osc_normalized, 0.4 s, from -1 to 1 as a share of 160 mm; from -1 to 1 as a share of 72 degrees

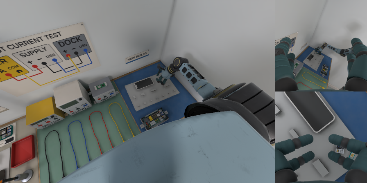R 465 -400 63, 32 35 -88, 75 -67 1, 24, tips 19 -20 109, 19 20 109, -19 21 109, -19 -21 109. L 427 312 652, 25 -96 -7, -88 -26 40, 112, tips 19 66 131, 19 -66 131, -19 -66 131, -19 66 131. Base. Head -28 60. Camera 111 -32 720, 44 -24 -87, -48 -88 0

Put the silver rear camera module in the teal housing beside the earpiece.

[0.168, -0.156, -0.138, 0.017, -0.010, -0.058, 0.57, 0.000, 0.000, 0.000, 0.000, 0.000, 0.000, 0.000, 0.000, 0.000, 0.000, 0.000, 0.000, 0.001, -0.002, 0.000, 0.000, 0.000, 0.000, -1.00, 0.000, 0.000, 0.000, 0.000, 0.000, 0.000, 0.000, 0.000, 0.000, 0.000, 0.000, 0.000, 0.000, 0.000, 0.000, 0.000, 0.000]
